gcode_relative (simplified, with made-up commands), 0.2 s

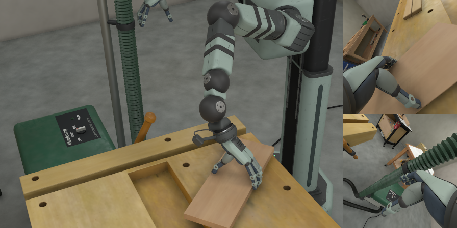R 467 -2 223, 0 0 -100, 100 0 0, 81, tips 13 -10 103, 18 89 104, 3 90 105, -11 90 102. L 401 601 16, 17 5 -98, 74 -66 9, 81, tips 14 21 98, 18 -95 100, 3 -96 102, -11 -96 98. Camera 762 1574 937, -17 -81 -56, -97 24 -6

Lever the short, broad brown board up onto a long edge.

T1 G91 G1 X-0.2 Y0.3 Z0.0
T2 G91 G1 X2.3 Y-1.9 Z4.2 A1.8 B2.2 C0.0 S80.6
